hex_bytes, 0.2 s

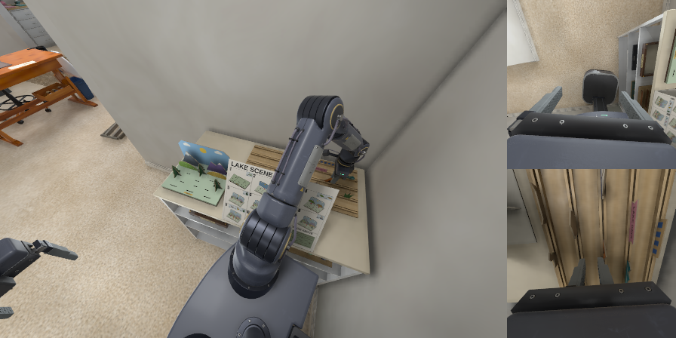R 390 675 472, 0 100 0, 34 0 94, 22. L -460 436 35, 0 100 0, 53 0 85, 110. Base. Head -58 52. Camera 1589, 0 78 62, 100 0 0

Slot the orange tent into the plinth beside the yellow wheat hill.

7E18F4875800800800CC58008047FF800800800000800800800800800
